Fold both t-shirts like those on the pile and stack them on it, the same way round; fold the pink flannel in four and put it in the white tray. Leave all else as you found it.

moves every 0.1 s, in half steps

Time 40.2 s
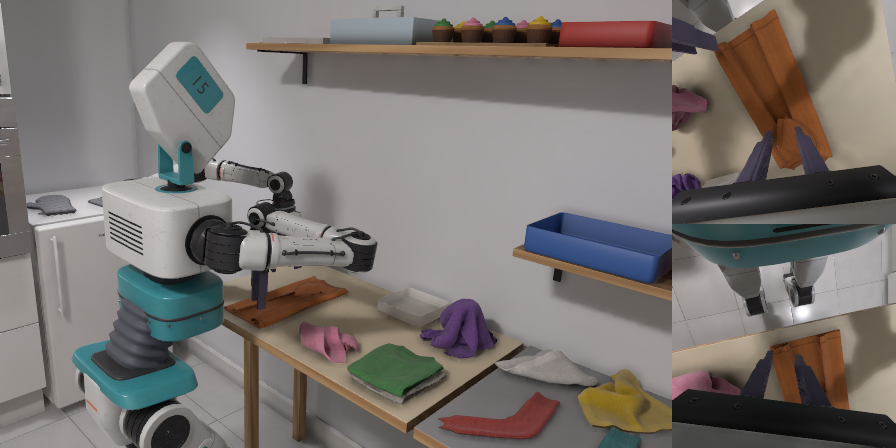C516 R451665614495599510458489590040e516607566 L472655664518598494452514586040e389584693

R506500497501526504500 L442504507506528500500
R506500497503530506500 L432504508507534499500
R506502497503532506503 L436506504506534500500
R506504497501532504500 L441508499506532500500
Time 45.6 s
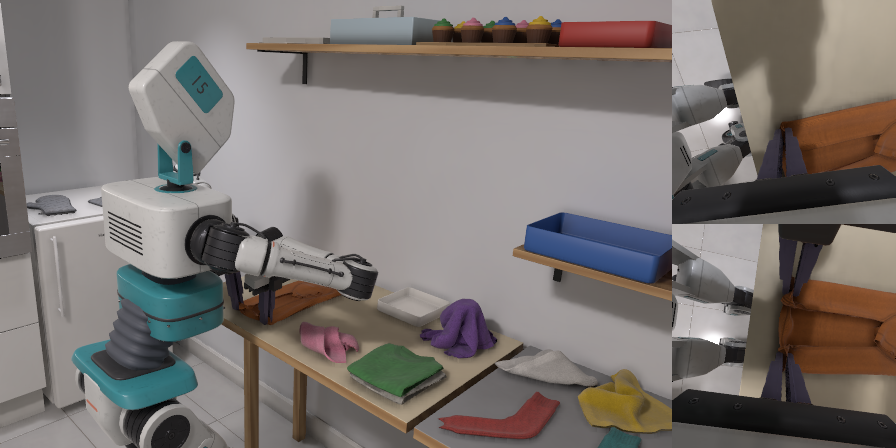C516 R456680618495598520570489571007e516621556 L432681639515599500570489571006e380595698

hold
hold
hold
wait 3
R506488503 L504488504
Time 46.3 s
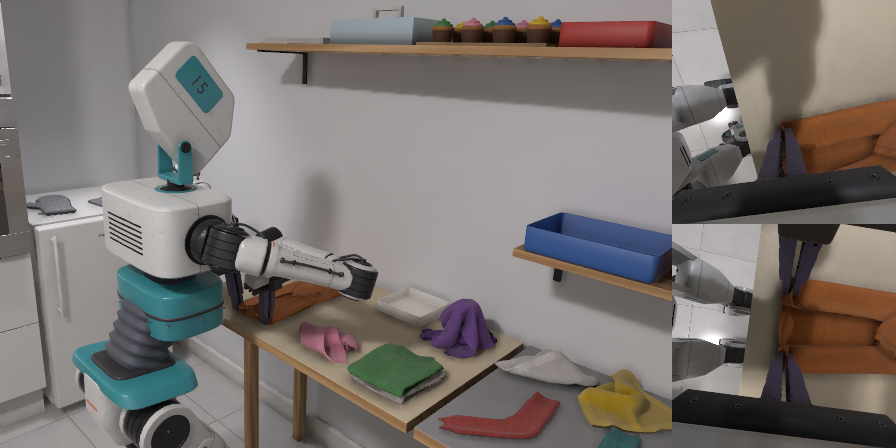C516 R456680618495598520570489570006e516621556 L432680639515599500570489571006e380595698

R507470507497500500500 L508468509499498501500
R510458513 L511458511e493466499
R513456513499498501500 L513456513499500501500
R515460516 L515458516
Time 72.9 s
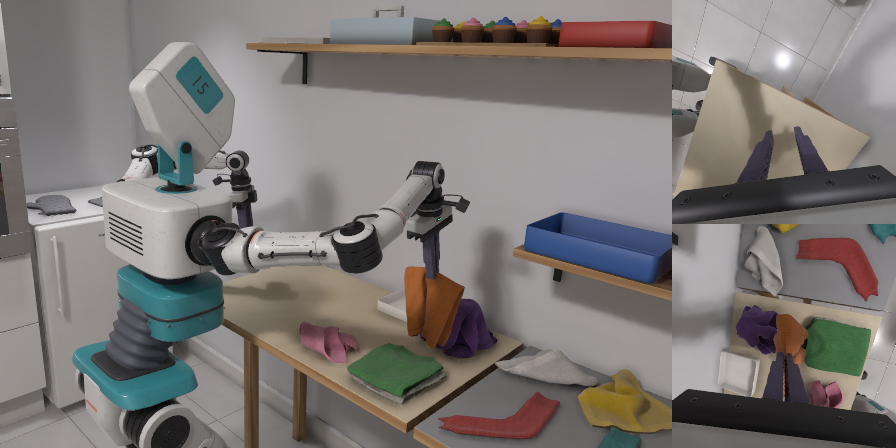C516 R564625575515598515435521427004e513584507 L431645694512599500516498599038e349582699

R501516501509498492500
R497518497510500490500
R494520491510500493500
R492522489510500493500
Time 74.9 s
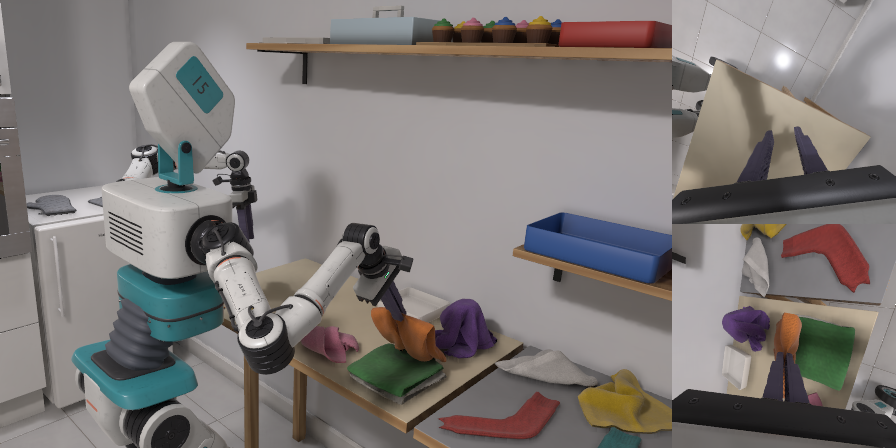C516 R542641551540582540447557437004e473618470 L431645694512599500516498599038e349582699

R476536473507500496500e429548488
R476538473507500493500
R478536477507500493500
R480536480506500494500
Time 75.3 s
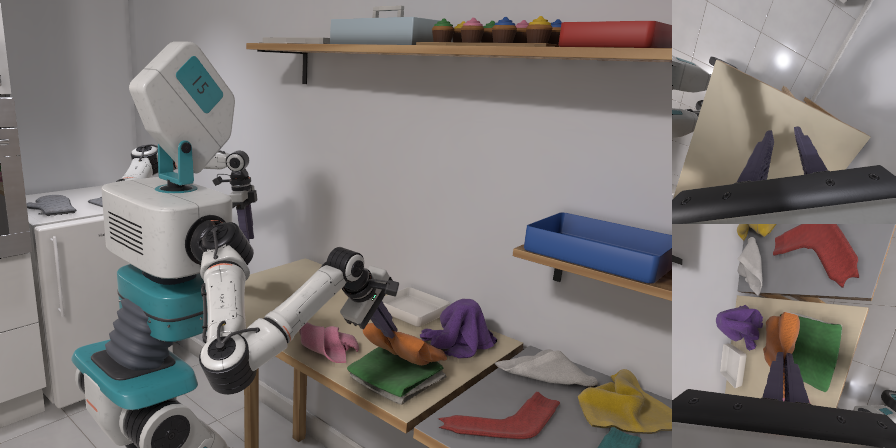C516 R537649545544578545449563441004e457627468 L431645694512599500516498599038e348582699

R485536481504500496500
R486536483504500496500e441512499
R486534486504500496500e442496495
R486532486504500496500e445482492
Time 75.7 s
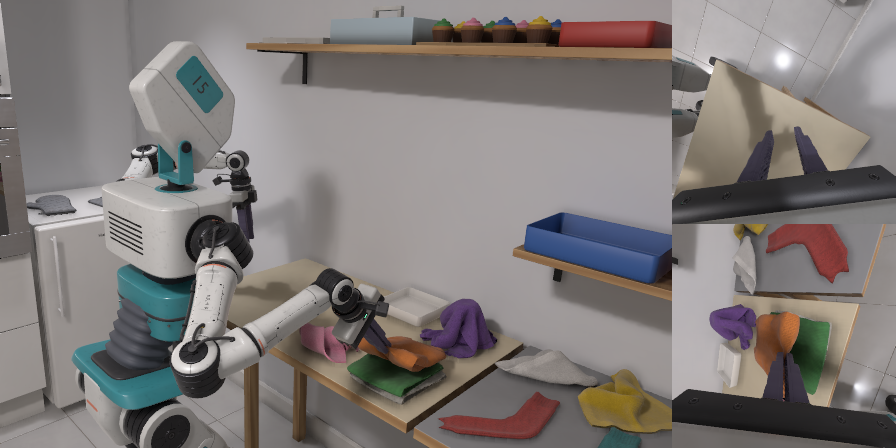C516 R534657541547575548452567443004e444629468 L431645694512599500516498599038e348582699

R490530487504500496500e455468488
R493528490504500496500e465444481
R493524493504500496500e478434483
R493520493e483442486
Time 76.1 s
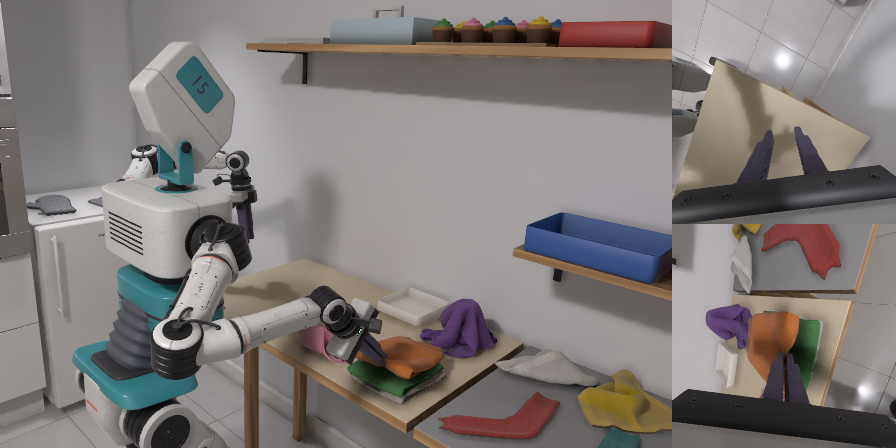C516 R532663539549571550454570445004e436619465 L431645694512599500516498599038e348582699

R496520493503500497500e489458491
R497518494e494470494
R497516497501502499500e496478496
R499512499501500499500e497486497
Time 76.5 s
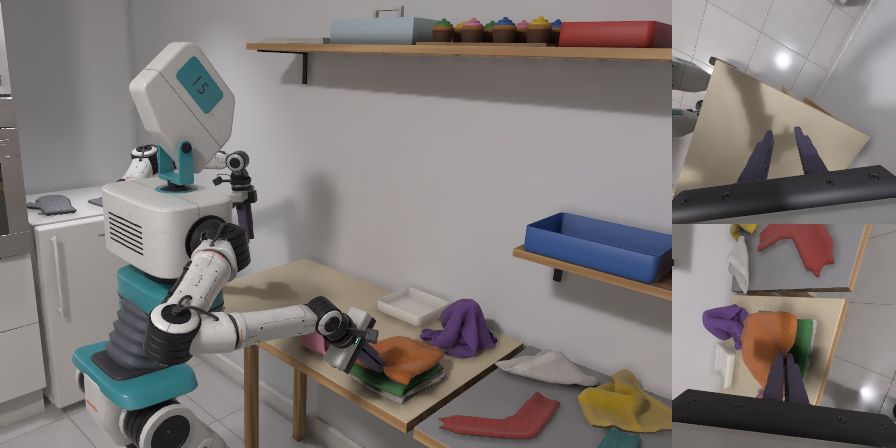C516 R531667538551570551455572446004e434611463 L431645694512599500516498599038e349582699

R499506499501500499500e497494500
Re497498500
hold
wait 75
R500500503 B500500499
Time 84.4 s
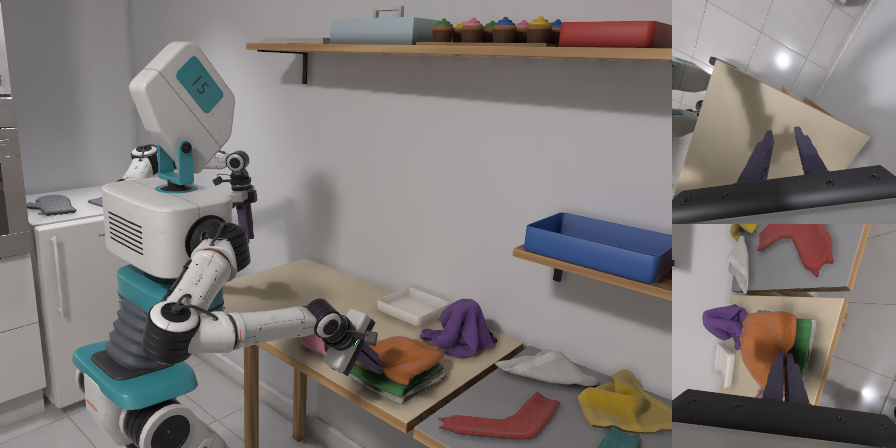C516 R531668538551569551455572447004e434610463 L431645694512599500516498599038e349582699

L501500499 B500500498
R501500504500498500500 L504500499 B500500496
R503500506 L504500499500502500500 B500500494
R501502507 L507500499 B500500492
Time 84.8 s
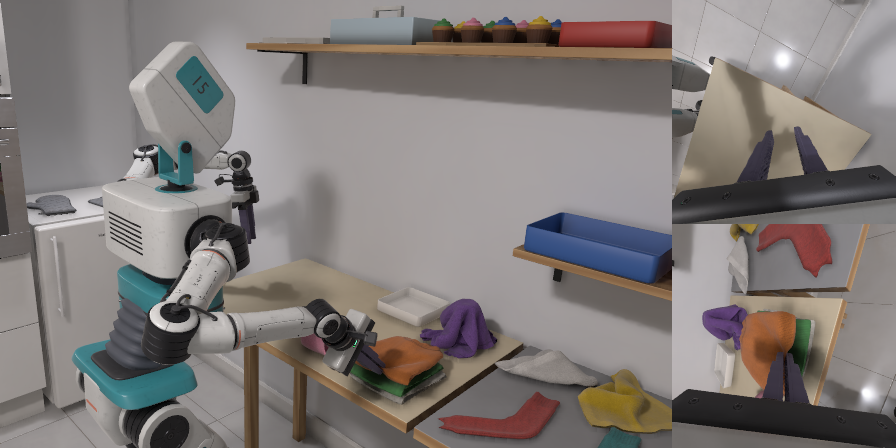C516 R531667537551569551455572447004e434610463 L433645693512599500518498598038e351582700

R501500510500498500500 L508500497500502500500 B500500491
R503500514500496500500 L507500496 B500500489
R506500517500496500500 L506500497500502500500 B500500487
R506500520500496500500 L506500497 B500500486
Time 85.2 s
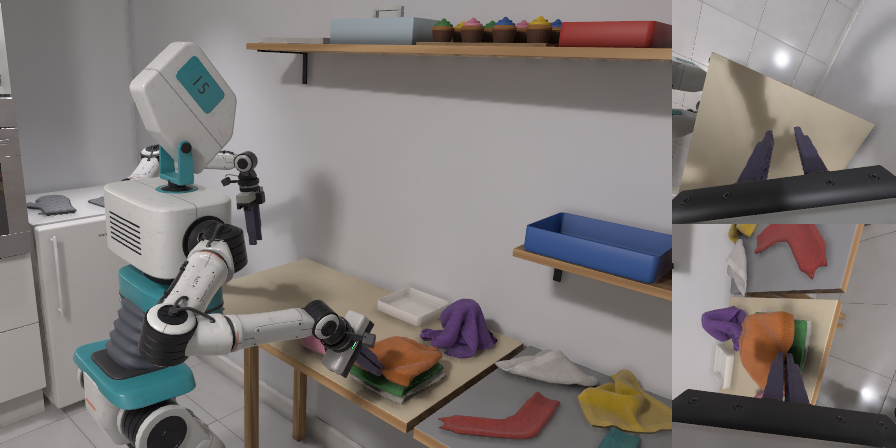C516 R530668535551569550454572447004e433610461 L439645691512599499523498597038e357582701

R506500522500496500500 L506500497 B500500485
R507500525500494500500 L504500498500502500500 B500500483
R509500529500494500500 L506500500 B500500482
R508500531500494500500 L507500498 B500500481
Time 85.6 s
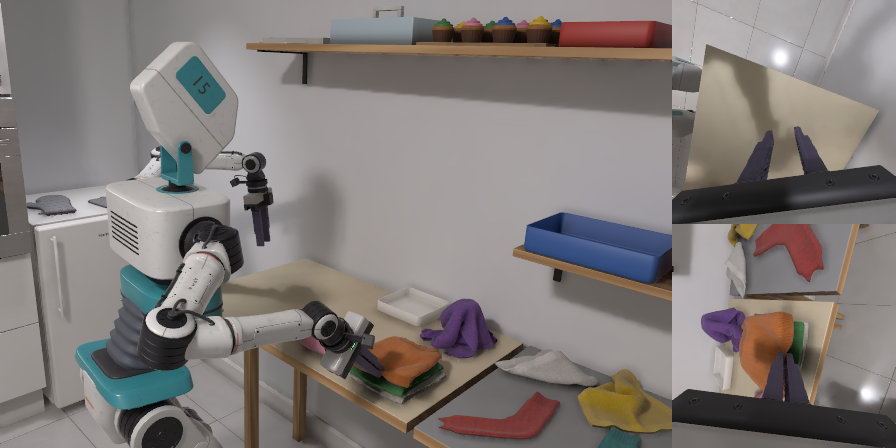C516 R530668534552570550454572447004e434611458 L445645689512599499528498596038e364581703

R509500533501494498500 L505500497 B500500480
R509500536501492498500 L503500497500502500500 B500500478
R509500537500492500500e540508501 L504500498 B500500478
R510500540500492500500e542510501 L504500498 B500500477
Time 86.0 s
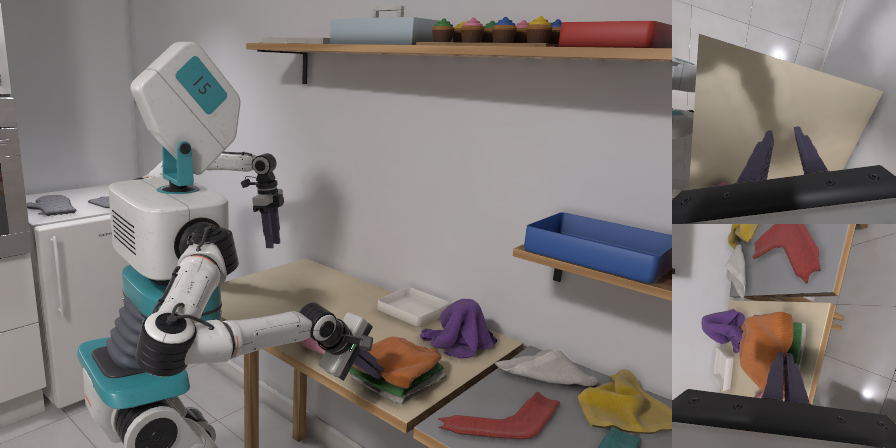C516 R530668533553569549454572448004e434612455 L454645684511599498536498593038e374581704

R511500543500492500500 B500500477
R512500542502492501500 L501498498 B500500477
R511500544502490501500 B500500476
R512500544500490500500 B500500476
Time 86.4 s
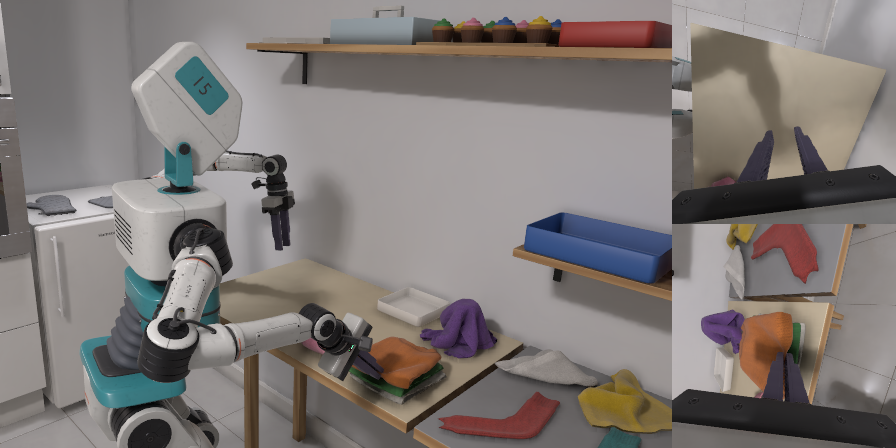C516 R529668532552569550453572449004e436612452 L463645679511599497542498591038e384581705

R513500543500492500500 B500500476
R513500545500492500500 B500500476
R512500544500490500500 B500500477
R513500543500490500500 B500500478
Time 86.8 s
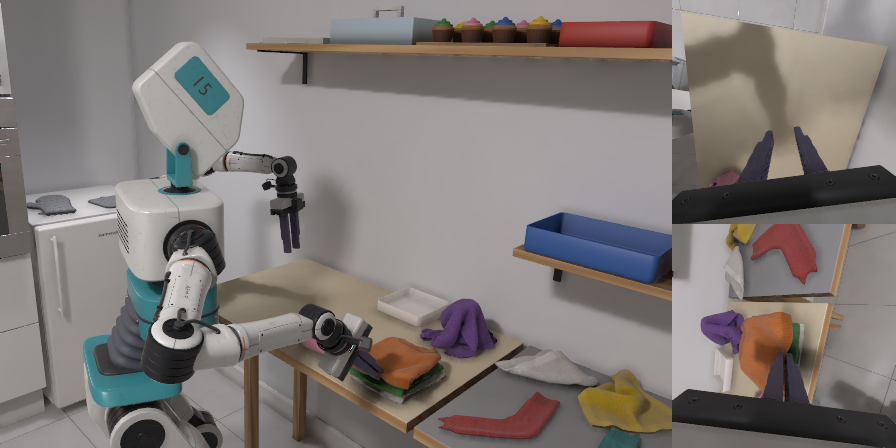C516 R530668532552569549453572449004e439611449 L470645673511599496549498587038e394581705

R512498545500490500500 B500500478
R511500544500492500500 L499500502 B500500478
R509500540500492500500 B500500479
R510500540501492498500 L497500501 B500500480
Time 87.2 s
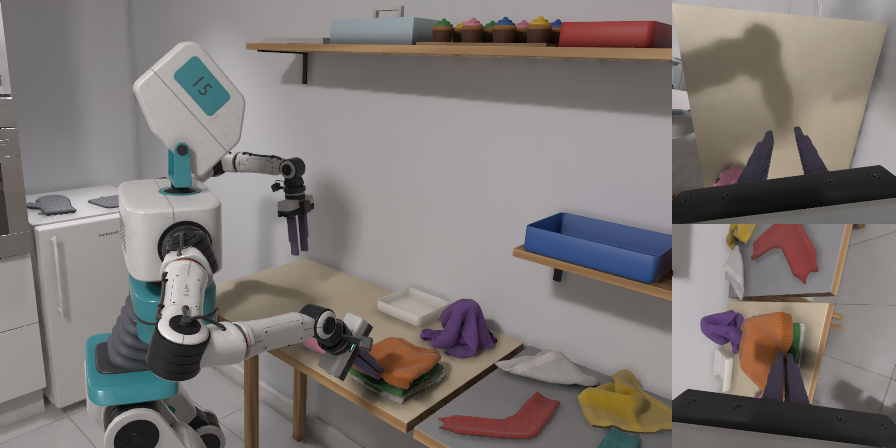C516 R530668532552570549453572449004e442608447 L477645668511599495555498584038e403581705

R511500540500492500500 L497500503 B500500481
R510500537500492500500 L497500503 B500500483
R509500536500492500500 L497500503500498500500 B500500484
R508500533500494500500 L496500505 B500500485
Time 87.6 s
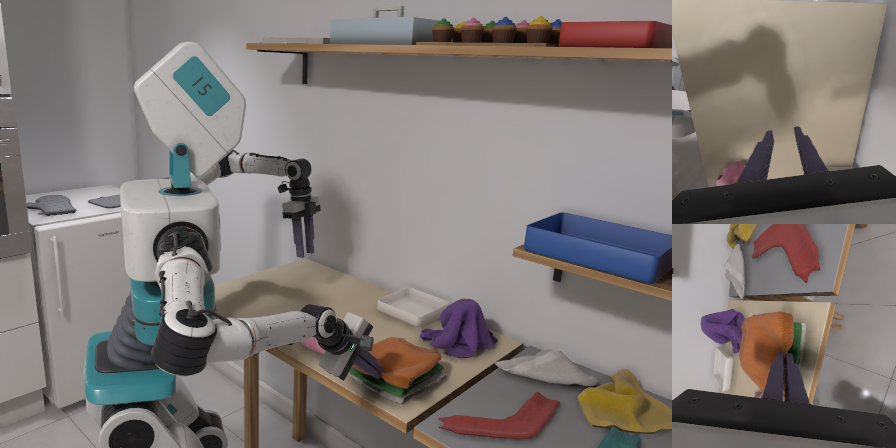C516 R530668533552570550454572448004e445605446 L481645664510599495559498581038e409582704

R509500531500494500500 L496500505 B500500487
R509498529501494498500 L497500503 B500500489
R506500525500494500500 L496500505500498500500 B500500490
R505500521500496500500 L496500505 B500500491
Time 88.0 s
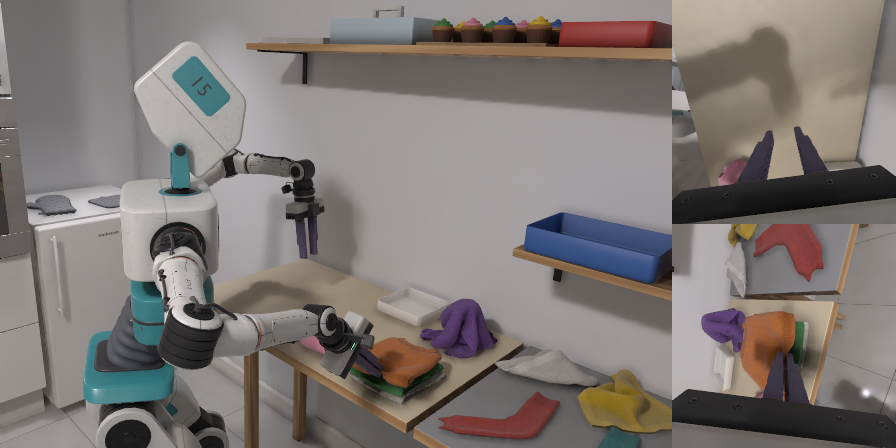C516 R530668534552570550454572448004e447602446 L484645661510599495561498579038e413582704

R506500519500496500500 L496500505500498500500 B500500493
R504500518500496500500 L494500504 B500500495
R504500514 L494500504500498500500
R503500511500498500500 L494500504 B500500499
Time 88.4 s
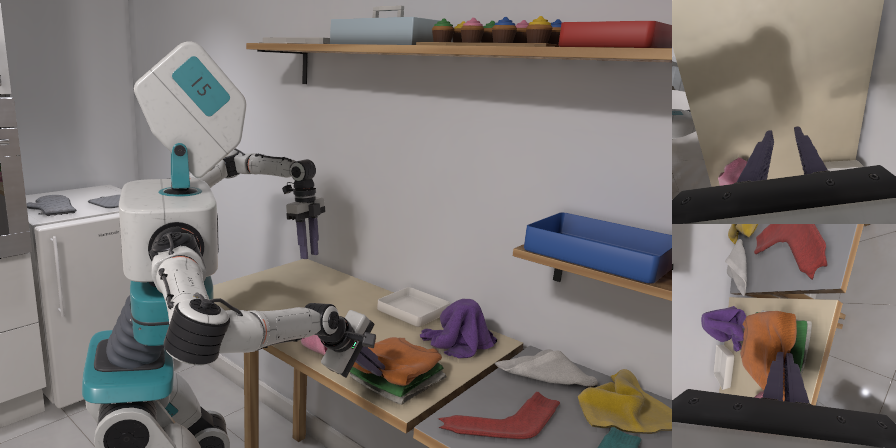C516 R531668536551570550454572447004e449601446 L484645661510599495561498579038e413582704

R502500513500496500500 L496502505 B500500498
R502500513 L499502502 B500500496
R501500511 L503500497 B501500493
R501500511503498499500 L506500494 B502500490
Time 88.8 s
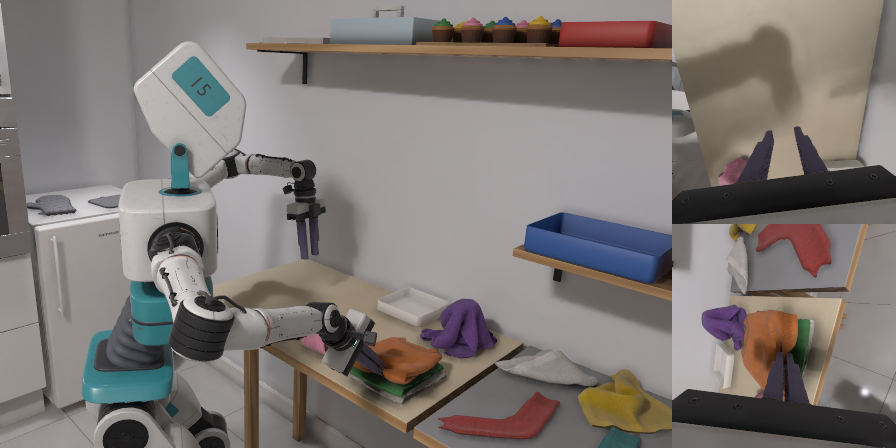C516 R531668537551570551455572447004e451600447 L484645661510599495562498579038e415582704

R500500513502496501500 L507500492500502500500 B502500487
R499500516500496500500 L507500492 B502500484
R500500521500496500500 L507500491500502500500 B503500482
R501500525500494500500 L508500494500502500500 B503500481
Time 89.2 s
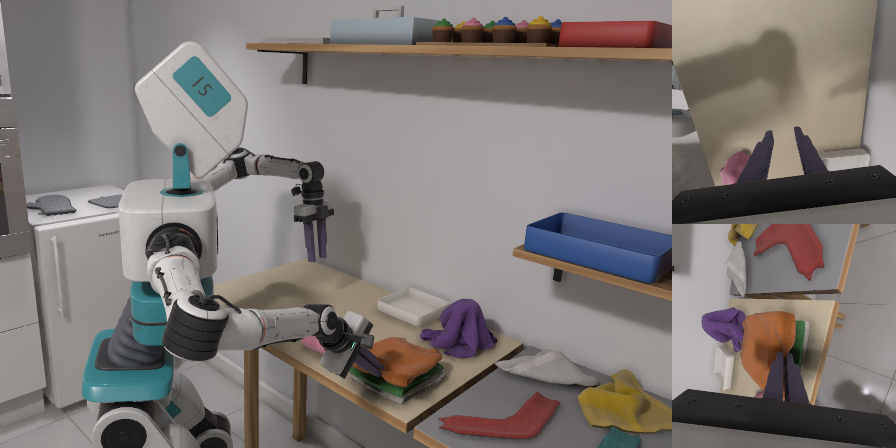C516 R530668534552569550454572448004e449599446 L491645654510599494566498575038e424582702

R505500530500492500500 L508500494500502500500 B503500480
R504500534500492500500e531484516 L503500495 B503500478
R503500533500492500500e533482516 L501500496500502498500 B503500477
R505498536500492500500 L503500496 B503500478
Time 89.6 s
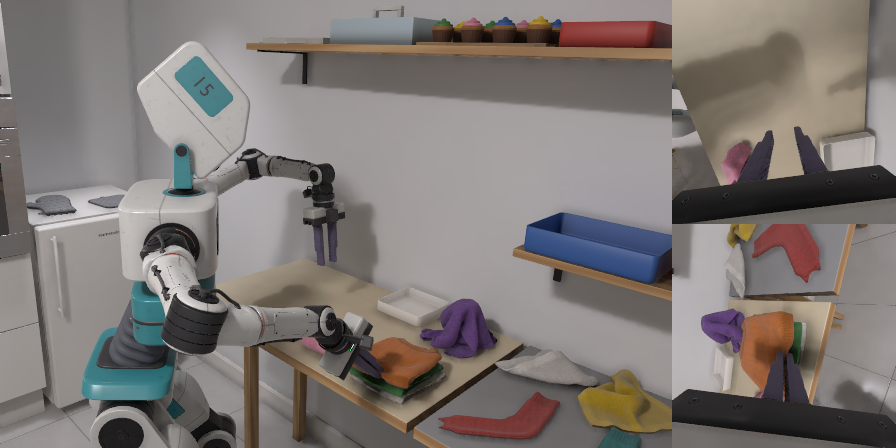C516 R530668533552569550454572448004e448596445 L499645647510599493572498569038e435582700

R505500538500492500500 B503500479
R505500539500492500500 L500500500 B503500479
R504500537500492498500 L498500502 B503500480
R505500535500492500500 L497500504 B503500482
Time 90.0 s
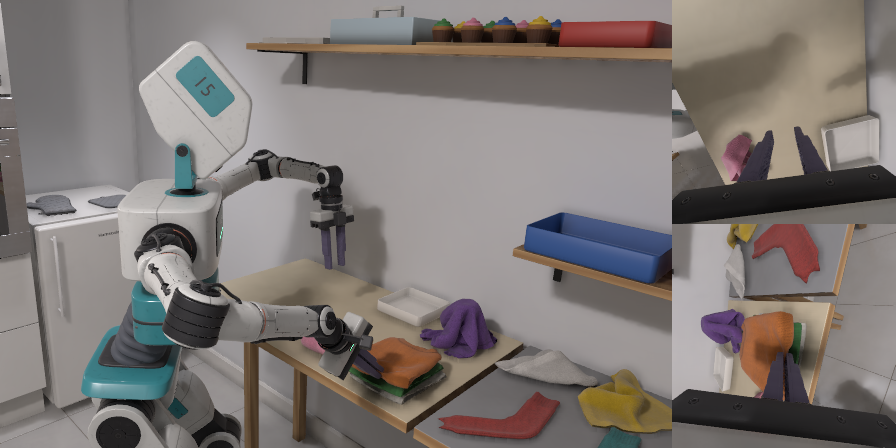C516 R530668533552569549454572448004e449594445 L505645640509599493577497564038e444582697

R506500535500494500500 L497500506500498500500 B502500484
R505500533500494500500e530486517 L497500508 B502500487
R503500528502494500500e527488517 L495500508500498500500 B502500489
R506498525502494500500 L495500508 B501500492
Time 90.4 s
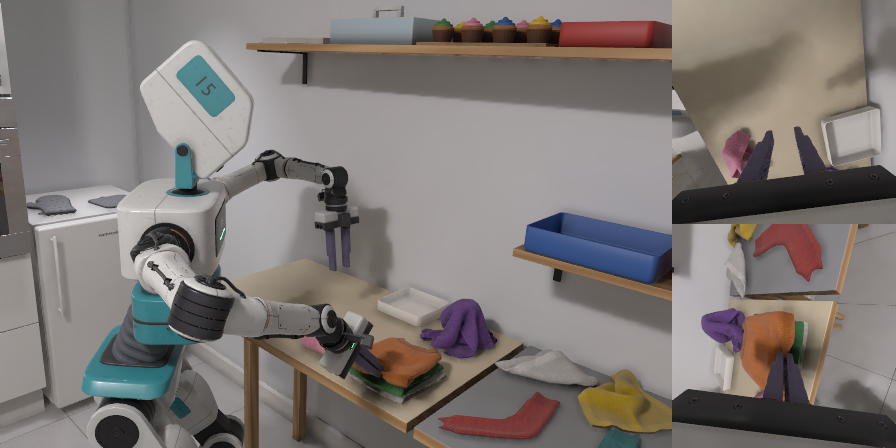C516 R530668534552569550454572448004e451591447 L508645637509599492579497562038e449582696

R505500518500496500500 L495500510500498500500 B500500495
R503498516500496498500 L493498510500498500500
R503500514 L493500510500498500500
R503500508500498500500 L495500508500498500500
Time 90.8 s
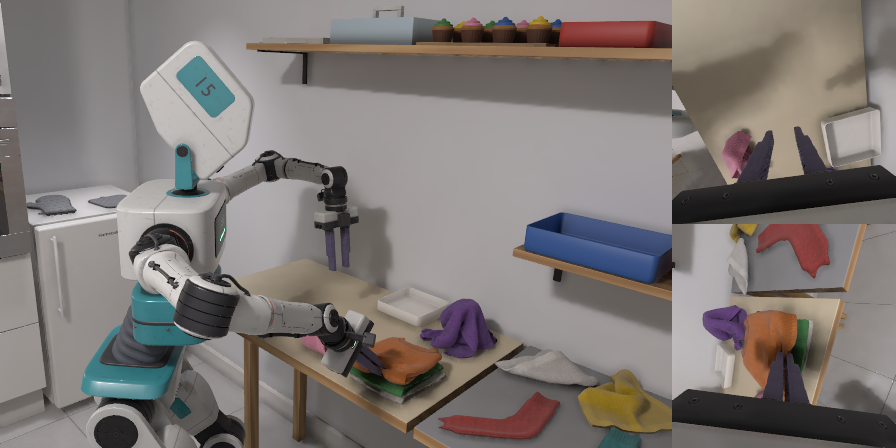C516 R531668537551569551455572447004e453591448 L507645638509599492578497562038e449582697

R502500506 L498500506
hold
hold
hold
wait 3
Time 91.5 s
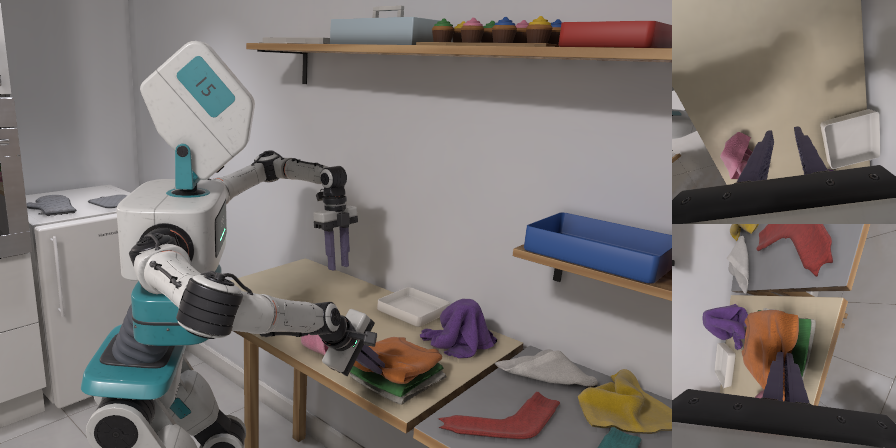C516 R531668538551569551455572447004e454591449 L507645638509599493578497563038e448582697

hold
R490502493 L503498482502498496500
R479504484500500502500e475518484 L505496464505498492500
R475506482e471518482 L503494454505498490500
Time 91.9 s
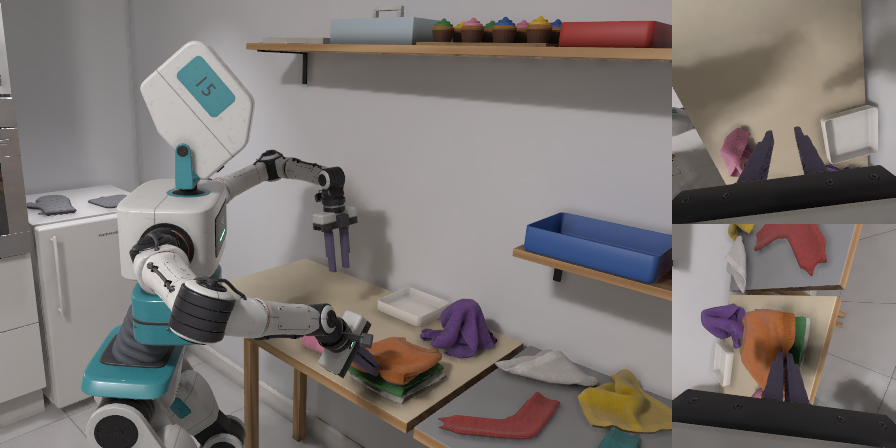C516 R528668535550570551455572447004e451593447 L507644633513599495577493563038e450581695

R477506484500500504500e475514486 L503496452503496488500
R483504487498500504500e483512491 L503498450503496490500
R485504489e484510493 L502498450505498490500
R489504489498500502500 L502498446505498490500
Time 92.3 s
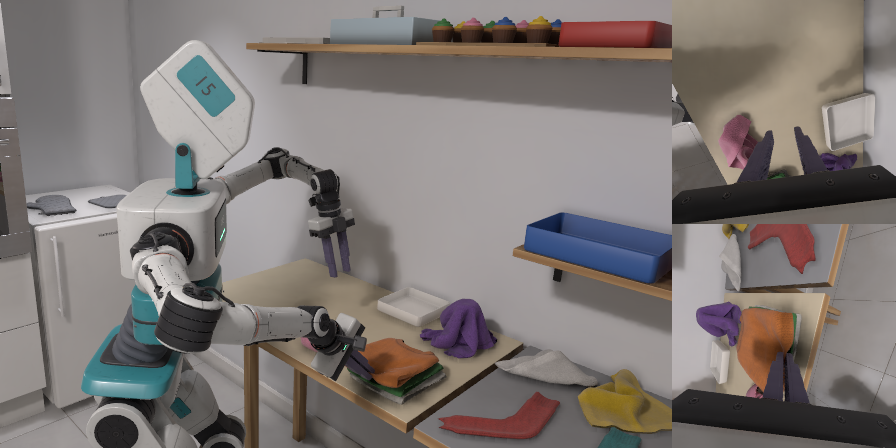C516 R524669533549571550453570446004e447595444 L508644622521598499575485565038e456578690

R490504493498500502510 L500500444503496490505
R494502496500500502508 L500498440501498486500
R498502498500500502519 L498502436499500482508
L497502432499502482500e527484458
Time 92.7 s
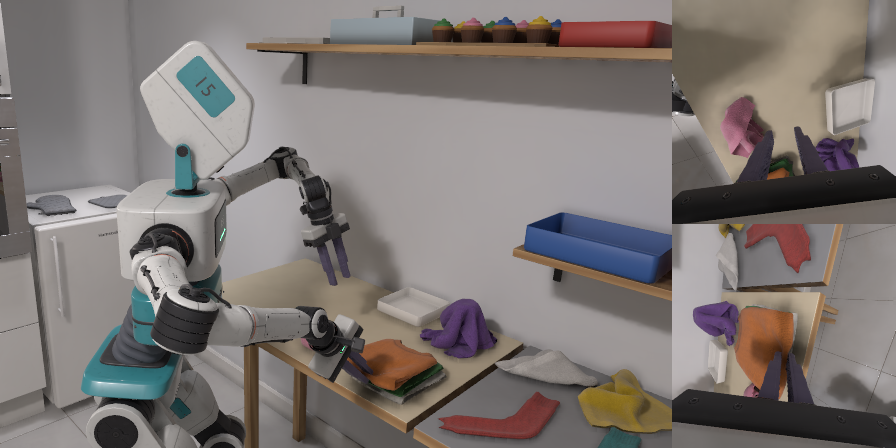C516 R523670532548572550452569446012e445595444 L508644609532595500571476566043e463576681

R500500500500500500524 L495504429499502482511e530482450
L495504429499500480500e532488446
R498500498500500500523 L493506429499500480500e532490440
R494494494 L495508429499502482500e531492436
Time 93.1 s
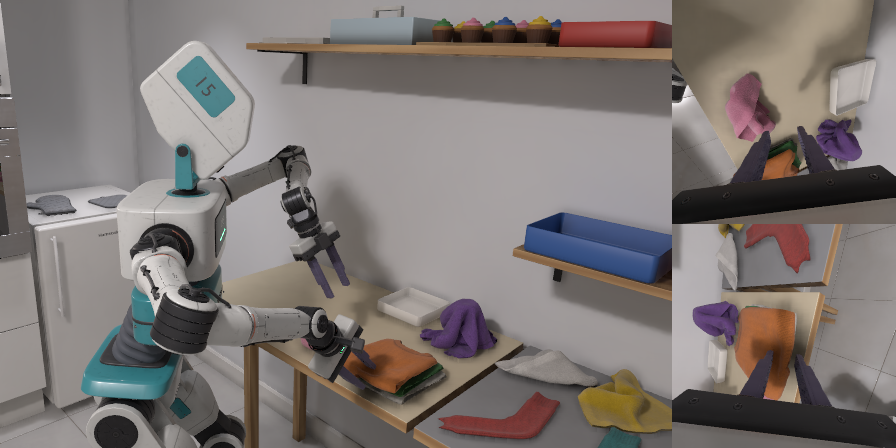C516 R523670532548572550452569446040e445595444 L506645595544590500568467565049e470573669

R491486487498500502505 L497510428499504482503e529494432
R485480479 L495512427497504482500e527500428
R486476475498500502505 L495516429497504482500e525506428
R488478477498500502500 L495518431499504482500e521506423
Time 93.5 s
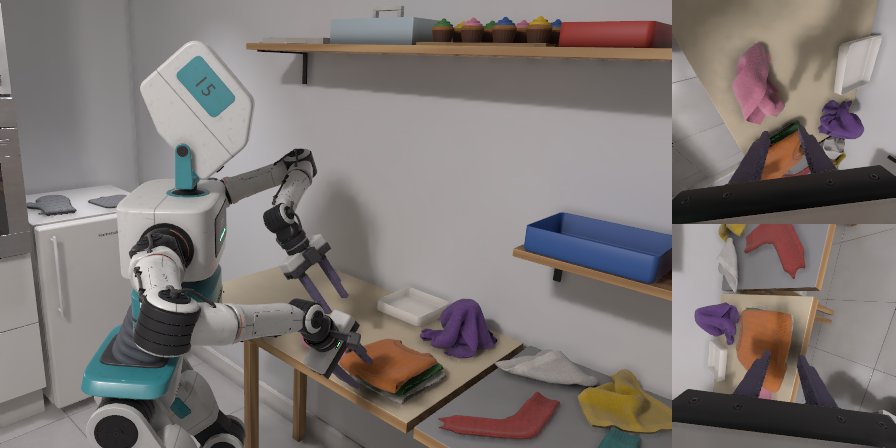C516 R520665527547573549451568445050e439595441 L506648579556583498564458564052e476572652

R493482481498500502500 L496518436499502482500e518510421
R499492484498500502500 L496518440499502486500e513512429
R507498488498500504500 L496520442499504488500e509512434
R511500489498500504500 L496520446499506488500
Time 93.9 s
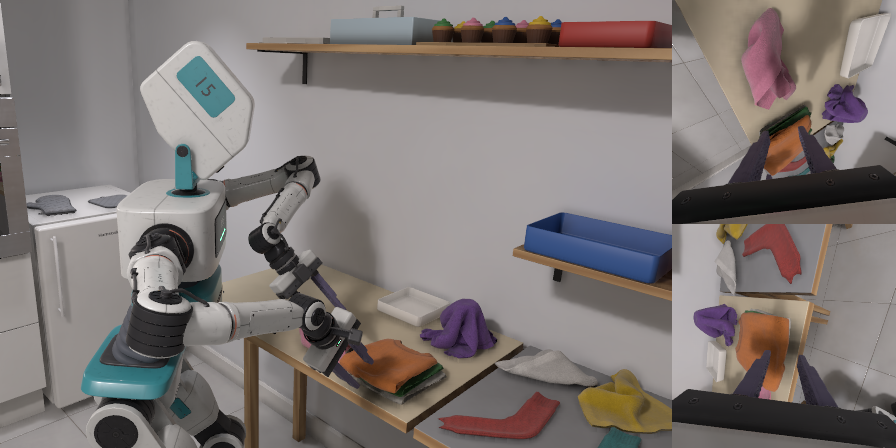C516 R520663524546575547450566444050e437595440 L505652565565576497560451563052e479575635

R513500487498500502503 L496522448499504488500
R515500483498500502500 L496524450499504488500
R517500481498500502500 L496524450501504488500
R521500479496500502500 L495526452501504488500
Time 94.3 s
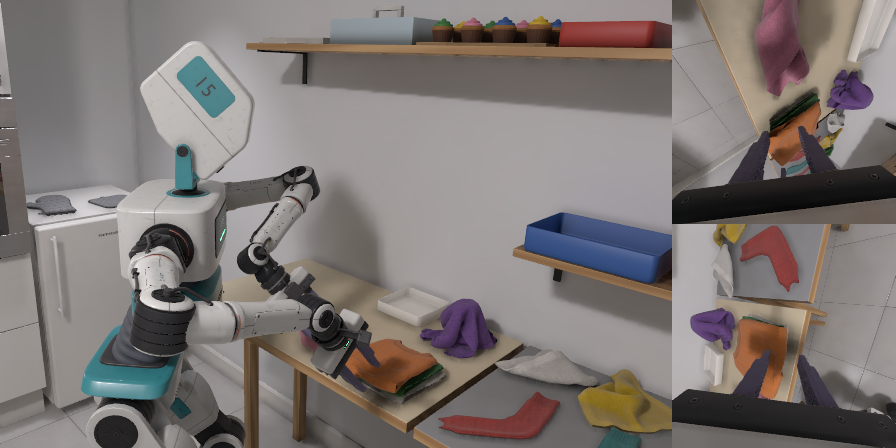C516 R524663520545577546449564442053e438595441 L504658552573568494557444561052e479579622

R521500479496500504500 L495526458499504490500
R513500487 L498516476498504494500e501532480
R504500496500500500500 Le509542509
Le513552521
